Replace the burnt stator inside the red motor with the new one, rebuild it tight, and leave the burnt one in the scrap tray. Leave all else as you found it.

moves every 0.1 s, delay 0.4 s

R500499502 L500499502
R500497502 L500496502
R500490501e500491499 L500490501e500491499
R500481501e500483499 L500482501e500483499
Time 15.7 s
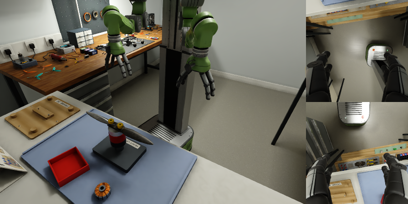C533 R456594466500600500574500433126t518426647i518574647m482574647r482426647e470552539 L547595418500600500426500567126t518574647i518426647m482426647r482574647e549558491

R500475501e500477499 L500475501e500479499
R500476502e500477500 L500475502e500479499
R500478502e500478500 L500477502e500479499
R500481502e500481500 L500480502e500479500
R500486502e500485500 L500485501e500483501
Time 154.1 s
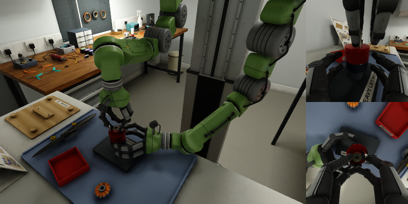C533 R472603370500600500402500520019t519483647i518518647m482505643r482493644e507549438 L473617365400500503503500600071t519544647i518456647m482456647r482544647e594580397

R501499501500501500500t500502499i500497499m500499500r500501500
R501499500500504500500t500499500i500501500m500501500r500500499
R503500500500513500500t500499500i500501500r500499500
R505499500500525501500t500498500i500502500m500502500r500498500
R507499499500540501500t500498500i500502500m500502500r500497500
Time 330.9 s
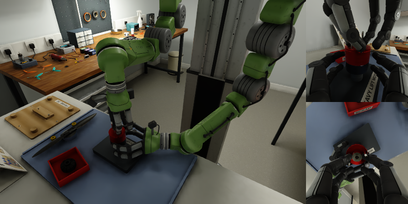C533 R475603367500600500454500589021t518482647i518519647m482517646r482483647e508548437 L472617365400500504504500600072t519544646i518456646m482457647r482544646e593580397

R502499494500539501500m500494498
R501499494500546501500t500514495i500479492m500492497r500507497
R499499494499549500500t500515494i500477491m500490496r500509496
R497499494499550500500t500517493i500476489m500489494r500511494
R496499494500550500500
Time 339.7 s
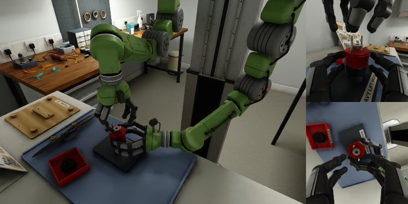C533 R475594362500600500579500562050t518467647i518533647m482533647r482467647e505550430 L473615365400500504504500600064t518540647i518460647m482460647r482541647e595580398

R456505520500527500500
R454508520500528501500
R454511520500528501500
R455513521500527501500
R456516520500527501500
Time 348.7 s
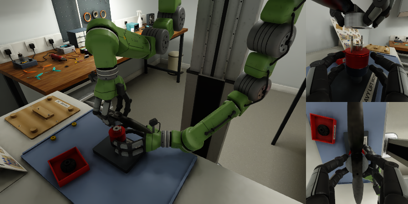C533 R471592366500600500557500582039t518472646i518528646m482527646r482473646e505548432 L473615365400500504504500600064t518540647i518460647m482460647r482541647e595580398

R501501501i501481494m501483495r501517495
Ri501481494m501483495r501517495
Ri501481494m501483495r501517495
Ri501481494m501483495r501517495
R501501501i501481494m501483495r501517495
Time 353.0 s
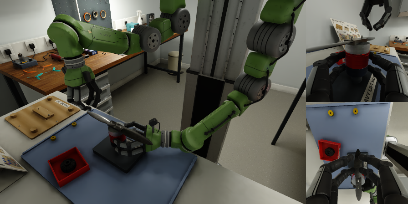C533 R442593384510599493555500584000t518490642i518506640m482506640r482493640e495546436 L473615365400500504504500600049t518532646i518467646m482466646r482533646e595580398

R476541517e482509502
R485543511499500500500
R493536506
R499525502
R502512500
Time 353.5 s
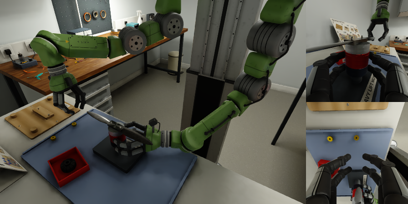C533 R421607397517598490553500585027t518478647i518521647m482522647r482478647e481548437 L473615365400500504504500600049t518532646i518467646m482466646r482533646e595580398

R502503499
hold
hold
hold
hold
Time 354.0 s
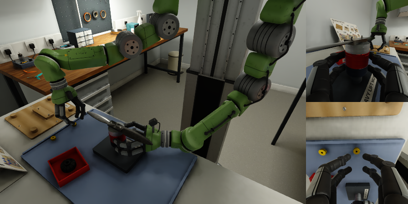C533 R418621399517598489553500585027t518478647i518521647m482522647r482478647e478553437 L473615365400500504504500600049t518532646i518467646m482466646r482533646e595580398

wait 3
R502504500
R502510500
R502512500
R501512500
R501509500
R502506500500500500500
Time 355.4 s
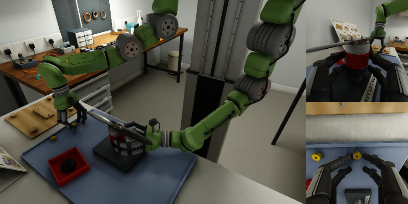C533 R418628399517598489553500585027t518478647i518521647m482522647r482478647e477555437 L473615365400500504504500600049t518532646i518467646m482466646r482533646e595580398

hold
Rt500506500i500495500m500495500r500505500
Rt500505500i500495500m500495500r500505500
Rt500501500i500499500m500495500r500505500
Rt500503499i500496499m500497499r500503499
Rt500508496i500488495m500491496r500509496
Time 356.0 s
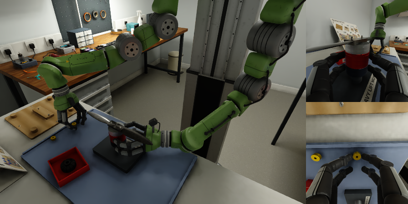C533 R418629399517598489553500585018t518483647i518518647m482518647r482482647e477555437 L473615365400500504504500600049t518532646i518467646m482466646r482533646e595580398

Rt500513494i500481492m500485493r500515493
Rt500514494i500479491m500484493r500515493
Rt500514494i500479491r500511495
hold
hold
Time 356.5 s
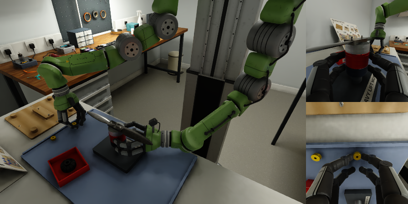C533 R418629399517598489553500585015t518485647i518517647m482512645r482488645e477555437 L473615365400500504504500600049t518532646i518467646m482466646r482533646e595580398

R502493500
R502485500
R502475500500499500500
R504466499500497500500
R510457495500492500500
R516452492500487500500
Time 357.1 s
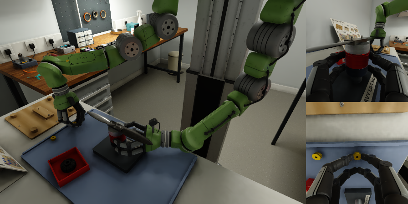C533 R418627399517598489553500585014t518486646i518516646m482506643r482494643e477555437 L473615365400500504504500600049t518532646i518467646m482466646r482533646e595580398

R523453487500481500500
R531457483501475499500
R537464480501470499500
R541471477500465499500
R545479475500463499500e517485491
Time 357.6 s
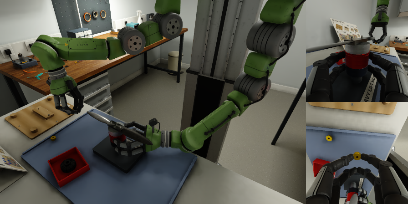C533 R421609397517598491544501590014t518486646i518516646m482506643r482494643e480549437 L473615365400500504504500600049t518532646i518467646m482466646r482533646e595580398

R547486475501462499500e518494490
R547492475501461499500e517499490
R546496474500461499500e516501490
R545501475500463499500
R541505478500466499500
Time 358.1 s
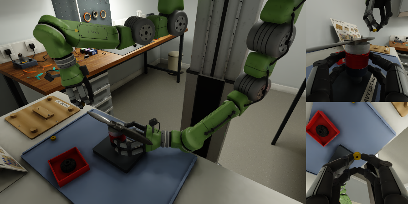C533 R443591386519598503482500598014t518486646i518516646m482506643r482494643e489538433 L473615365400500504504500600049t518532646i518467646m482466646r482533646e595580398

R531508485500475499500
R520508490499484499500
R510505496499492499500
hold
hold
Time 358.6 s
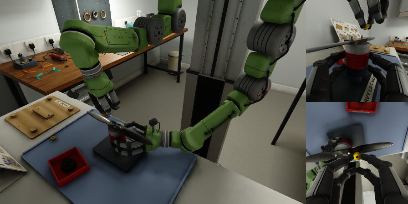C533 R466591374513598516424499565014t518486646i518516646m482506643r482494643e499538429 L473615365400500504504500600049t518532646i518467646m482466646r482533646e595579398

hold
hold
R502502501
R502505501500501501500
R501505501
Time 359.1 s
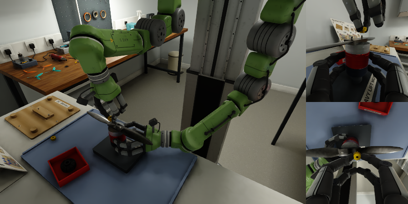C533 R470593372512598516418501557014t518486646i518516646m482506643r482494643e501539428 L473615365400500504504500600049t518532646i518467646m482466646r482533646e595579398

R501505501
hold
hold
hold
R502500500500511500500
R503500499500525500500
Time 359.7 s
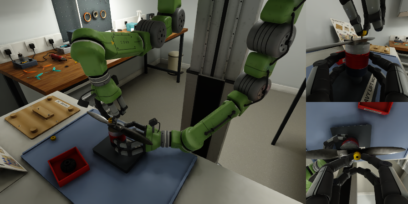C533 R470595372511598516418500558014t518486646i518516646m482506643r482494643e501540429 L473615365400500504504500600049t518532646i518467646m482466646r482533646e595579398

R504500497500539500500
R504500496500550500500e499511505
R503500495500555500500e500512507 Le500500500
R502500495500556500500
R501500495500556500500
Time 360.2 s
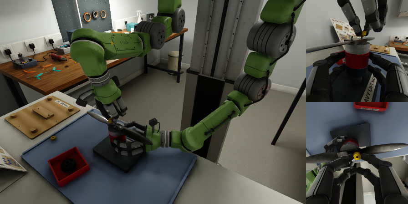C533 R470595371514598514429500571013t518486646i518516646m482506643r482494643e501542429 L473615365400500504504500600049t518532646i518467646m482466646r482533646e595579398

R499500495500556499500
R498500495500557499500
R497501496500557500500
R496500497500556500500
R496500499500556500500
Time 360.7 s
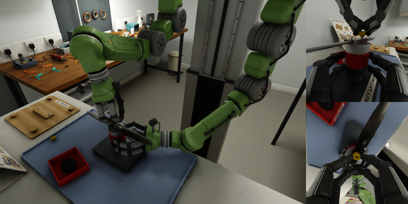C533 R471595368519598496520500598013t518485646i518515646m482506643r482494643e501551433 L473615365400500504504500600049t518532646i518467646m482466646r482533646e595579398

R495501500500556500500
R495500501500556500500
R495500503500556500500
R496500503500556499500
R496500505500557499500
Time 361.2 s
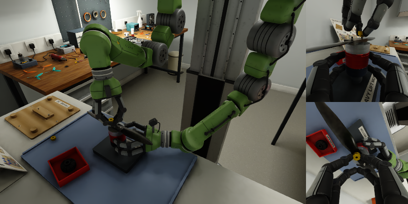C533 R468595365506598481595500532013t518485647i518514646m482506643r482494643e504563436 L473615365400500504504500600049t518532646i518467646m482466646r482533646e595579398

R497500506501557500500
R498500507501556500500
R500500507500556500500e499495490
R501500507500556500500e499487493 Le499498499
R502500507500556500500e499480493 Le500500500
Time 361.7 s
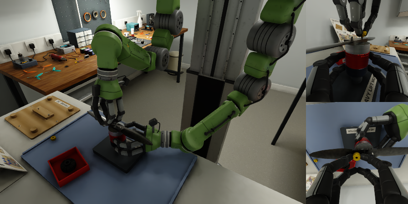C533 R464595365488598484575499434013t518485647i518515646m482506643r482494643e506567436 L473615365400500504504500600049t518532646i518467646m482466646r482533646e595579398

R504500507501556500500e498477493 Le501502500
R505500507501554500500e497477492 Le501502500
R505500505500544500500e497483494
R505500503500532500500e497487496 Le499499500
R503500502500517500500
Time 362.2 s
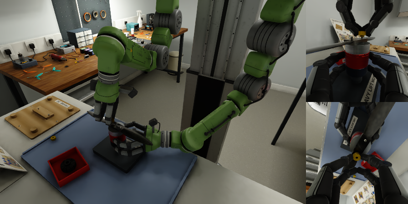C533 R463595369481598503481499402013t518485647i518515646m482506643r482494643e505563432 L473615365400500504504500600049t518532646i518467646m482466646r482533646e595579398

hold
hold
R502499500t500511496i499485494m500493497r500507497
R502498500500496500500t500504499i500495499m500498499r500502499
R501498500500486500500t500499500i500501500m500501500r500499500e503494504 Le500501500
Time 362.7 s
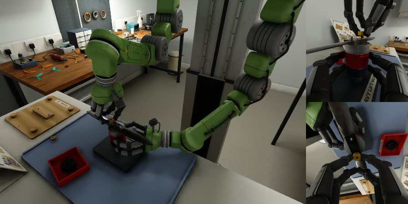C533 R465595372488598515422500438013t518486646i518515646m482506643r482494643e504554430 L473615365400500504504500600049t518532646i518467646m482466646r482533646e595579398

R499499498500475500500t500498500m500501500r500499500
R499499497500461500500t500498500i500501500m500502500r500498500e505497509
R499499495500450501500t500497500i500501500m500502500r500498500 Le500501500
R499499494500445501500i500502499m500503500r500498500e507501514
R500499494500444500500m500502500r500498500e505500514
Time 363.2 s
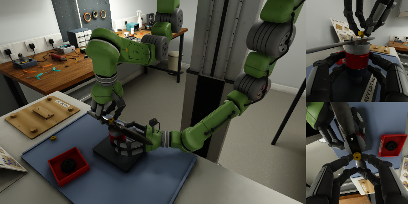C533 R464595372487598514427500431016t518485647i518517647m482507643r482493643e504553430 L473615365400500504504500600049t518532646i518467646m482466646r482533646e595579398

R501499494500445500500i500501500m500503501r500497501
R503500494500445500500i500499500m500506502r500494502
R504499495500445500500m500507503r500493503
R505499496499445500500i500499500m500507502r500494502
R506499497499444500500r500496501
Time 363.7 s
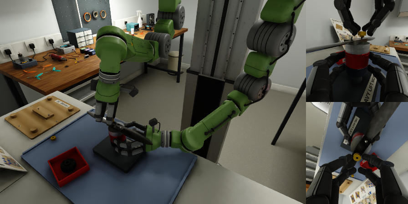C533 R463595369480598501497500400021t518481647i518519646m482509643r482491643e507553437 L473615365400500504504500600049t518532646i518467646m482466646r482533646e595579398

R507500498500444500500r500497501
R507499499500444500500
R507499500500445500500
R508499502500445500500
R507500503500444500500e492496491
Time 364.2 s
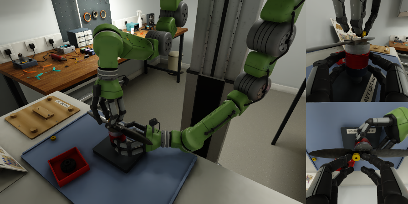C533 R465595365490598483584500446021t518481647i518519646m482517646r482483646e508552441 L473615365400500504504500600049t518532646i518467646m482466646r482533646e595579398

R506499504500444500500e491499489
R506499505500446500500e492496489
R504500505499456500500e494494491
R503501504500468500500 Le500502500
R502500503500482500500
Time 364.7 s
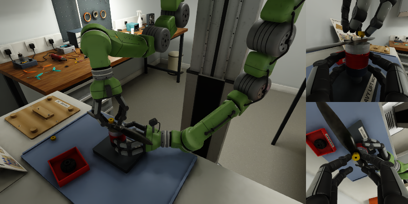C533 R470595365511598484584499554022t518481647i518519646m482518646r482481647e505548438 L473615365400500504504500600049t518532646i518467646m482466646r482533646e595579398

hold
hold
hold
hold
R501500500500501501500t500503500i500498500m500498500r500503500
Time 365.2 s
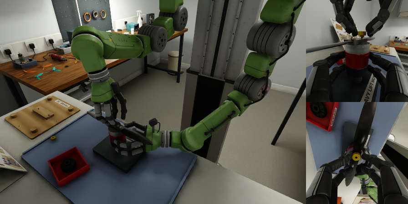C533 R471596367520598495529499596022t518481647i518519646m482519646r482481647e502546434 L473615365400500504504500600049t518532646i518467646m482466646r482533646e595580398

R500500499500502501500t500506500i500496500m500496500r500505500
R500499500500503500500i500496500r500505500
R501499500500503500500t500500499i500496501m500496501r500505500
R501500500500505500500t500503499i500498500m500499500r500502500
R501500500500509500500t500509497i500490496m500492497r500509496
R500499499500521500500t500515494i500482491m500484492r500516492
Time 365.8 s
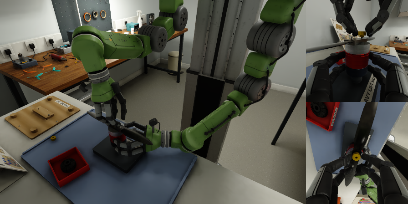C533 R471596367519598494529500596018t518483647i518517646m482517646r482483647e502546434 L473615365400500504504500600049t518532646i518467646m482466646r482533646e595580398

R499499497500534500500t500518492i500477489m500480490r500520490
R497499497500545500500m500486493r500514493
R496499497500553500500t501518493m500487494
R495499498500557500500r500513494
R495499499500558500500e507511506
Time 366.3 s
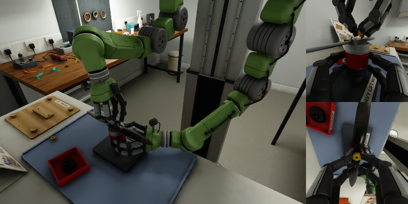C533 R471595366518598491546500589014t518485647i518515646m482508644r482494643e502548435 L473615365400500504504500600049t518532646i518467646m482466646r482533646e595580398

R495499501500558500500
R495499502500558500500
R495499503501558500500
R496499505501558500500
R497499506500558500500
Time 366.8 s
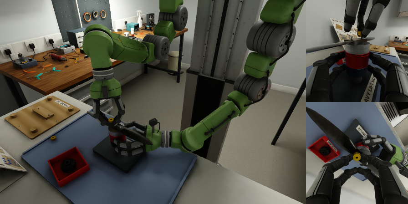C533 R468596364503598480599500513013t519485647i518515646m482506643r482496643e506556439 L473615365400500504504500600049t518532646i518467646m482466646r482533646e595580398

R498499506500557500500
R500499507500557500500
R501499507500558500500
R502499507500558500500
R504499506500557500500e495484488 Le500499500
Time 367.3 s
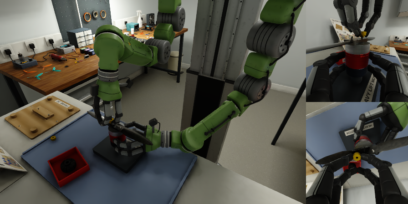C533 R464596366484598488558500419013t519486647i518515646m482507643r482496643e507560438 L473615365400500504504500600049t518532646i518467646m482466646r482533646e595580398

R505499505500554500500e496476491 Le501499500
R505499505500548500500e496480493
R504499503500529500500e497490495
R502499501500510500500e499497498
Rt500516492i501478490m500488494r500511494
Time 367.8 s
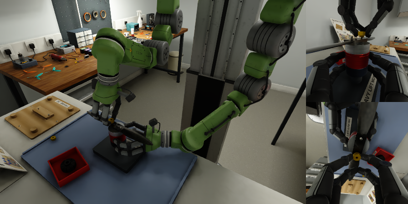C533 R463596370481598506467500406013t519486647i518515646m482507643r482496643e505558432 L473615365400500504504500600049t518532646i518467646m482466646r482533646e595580398

hold
Rt500512495i501483493m500491496r500509496 Lr500454480
R501498500500499500500t500504499i500494498m500497499r500503499
R501497500500496500500t500499500i500501500m500501500r500499500e501495501 Le500501500
R500498499499487500500t500499500i500501500m500501500r500499500e502495504
R499498498499475500500t500499500i500502500m500502500r500498500
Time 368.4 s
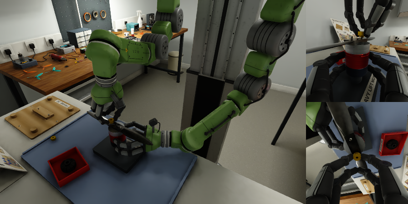C533 R464596372488598516422500438013t519486647i518515646m482507643r482496643e504553430 L473615365400500504504500600049t518532646i518467646m482466646r482533646e594579398

R499498497500460500500t500498500i500502500m500502500r500498500
R499500496500449500500t500496500i500504500m500503500r500496500
R499500494500444500500r500497500
R500499494500443500500t500498499i500501499m500505501r500493501e505499514 Le500501500
R501499494500443500500t500500499i500499500m500506502r500492502e504501513
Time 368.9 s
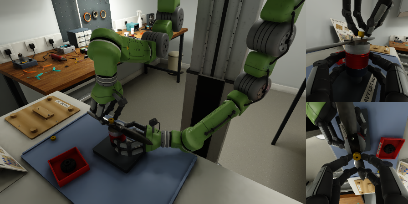C533 R464595371485598512436500423018t519483647i518518647m482509644r482494644e505551431 L473615365400500504504500600049t518532646i518467646m482466646r482533646e595579398

R503500494500444500500t500501499m500506502r500492502e503502511
R505499495499443500500t500501500m500505502r500495502e502499509
R506499495499443500500r500497501e501495507 Le499499499
R506500497500443500500e499494504
R507500499500443500500 Le501503501
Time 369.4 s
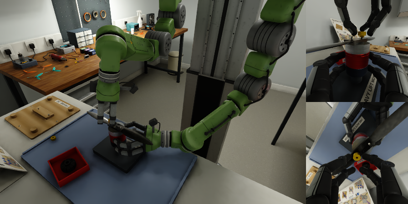C533 R463595367482598494531500405024t519480647i518520646m482514645r482487644e508552438 L473615365400500504504500600049t518532646i518467646m482466646r482533646e595579398

R508499500500443500500
R508499501500443500500e493496494
R507498502500443500500e492497491
R507500503500443500500e491496490
R506499504499443500500e491495489
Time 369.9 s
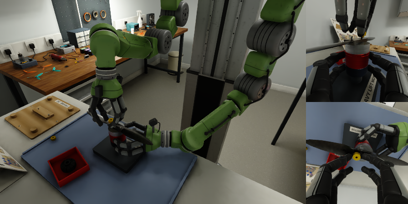C533 R466595364497598481598499481023t519481647i518520647m482519646r482482646e507550441 L473615365400500504504500600049t518532646i518467646m482466646r482533646e595579398

R505499506500443500500e491493488
R504499507500442500500e492489488 Le499499499
R503499507500444500500e494489488
R502500506499454500500
R501501504499467500500e498496494
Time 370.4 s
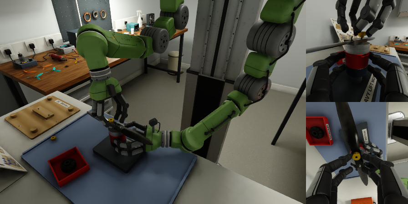C533 R470595366516598487565499576023t519481647i518520647m482519646r482481646e503548436 L473615365400500504504500600049t518532646i518467646m482466646r482533646e595579398

R501500503500482501500e499501496
hold
hold
hold
R500500500500501500500t500505500i500494500m500495500r500504500
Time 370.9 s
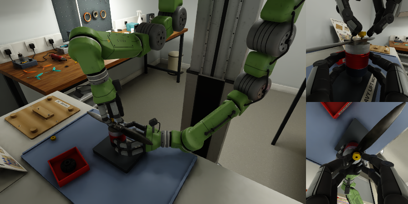C533 R471595369520598504482500598023t519481647i518520647m482519646r482481646e501543431 L473615365400500504504500600049t518532646i518467646m482466646r482533646e595579398

R500500500500502500500
R500499500500503500500t500505500i500494500m500495500
R501499500500504500500t500500499i500499499m500496500r500504500
R501500500500505500500t500507497i500490496m500493497r500506498
R501500500500509500500t500513495i500482492m500486493r500514494
R501499498500521500500t500518492i500475488m500480489r500519490
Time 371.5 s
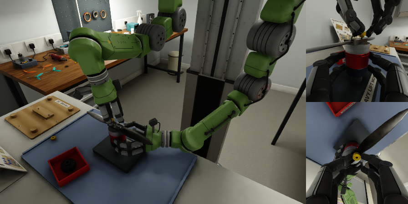C533 R471596369519598505477500597018t519483647i518517647m482517647r482483646e501544431 L473615365400500504504500600049t518532646i518467646m482466646r482533646e595579398

R501499496500535500500t500517493i500476489m500485492r500515492
R500499495500547500500m500487494r500513494
R498499494500554501500
R497499495500558501500
R496499496500559500500
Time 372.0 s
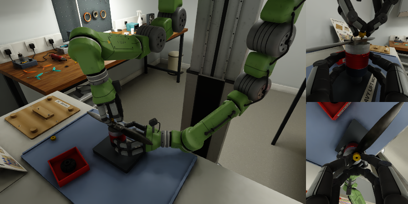C533 R471596369520598501496499600014t518485646i518515646m482505642r482493643e501546431 L473615365400500504504500600049t518532646i518467646m482466646r482533646e595579398

R495499497500559500500
R494499498500559500500e507513506
R494499500500559500500
R494499501500559500500
R495499503500559500500
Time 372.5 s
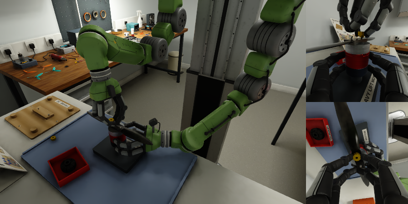C533 R469596365512598484581500558013t518485646i518515646m482505643r482494643e503558436 L473615365400500504504500600049t518532646i518467646m482466646r482533646e595579398

R495499504500559500500
R496499505500559500500
R497499506500559500500
R499499507500559500500
R500499507500559500500e497492489 Le500500500
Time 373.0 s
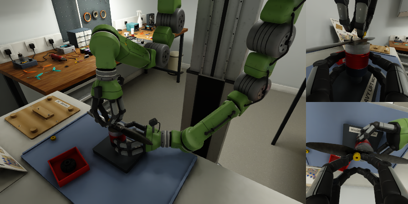C533 R465596365491598482589500455013t518485646i518515646m482505643r482494643e506564437 L473615365400500504504500600049t518532646i518467646m482466646r482533646e595580398

R502499507500558500500e497483491 Le500500500
R503499507500558500500e497477492 Le500500499
R504499506500555500500e496475492 Le500500499
R505499505500549500500e496478494 Le500500500
R504499504500530500500e497488496
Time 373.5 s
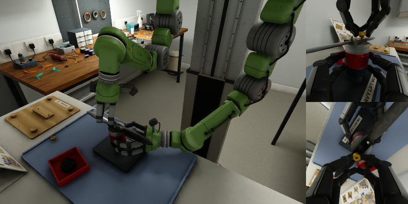C533 R463596368480598500500500400013t518485647i518515646m482505643r482494643e506564433 L473615365400500504504500600049t518532646i518467646m482466646r482533646e595580398

R502499502500511500500e499496499
hold
hold
R501498500500498500500t500513495i500482493m500491496r500510496
R501498500500496500500t500504499i500494498m500497499r500503499e501497501
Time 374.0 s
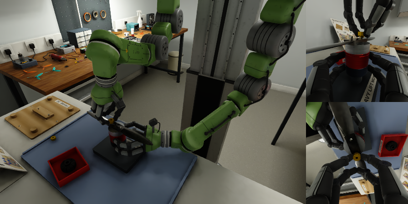C533 R464596372487598516423500437013t518485647i518515646m482505643r482494643e504553430 L473615365400500504504500600049t518532646i518467646m482466646r482533646e595580398

R500498500499487500500t500499500i500501500m500501500r500499500e502495504 Le499499499
R499498498499475500500t500499500m500501500
R498499497500460500500t500498500i500501500m500502500r500498500
R498499495500449500500t500498500i500502500m500502500r500498500
R499499494500444500500t500497500m500503500r500497500
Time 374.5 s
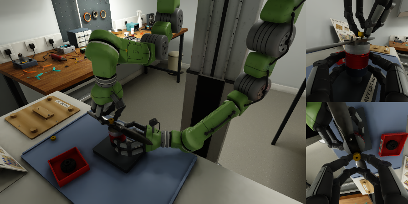C533 R464596371487598516423500436014t518485647i518515647m482505643r482493644e504552430 L473615365400500504504500600049t518532646i518467646m482466646r482533646e595579398

R500499494500443500500t500499499i500502499m500503500r500497500
R502500494499443500500m500507502r500494502
R503500495499443500500m500508503r500494503
R505499495500443500500m500508502r500494502
R506499496500444501500m500505501r500496501
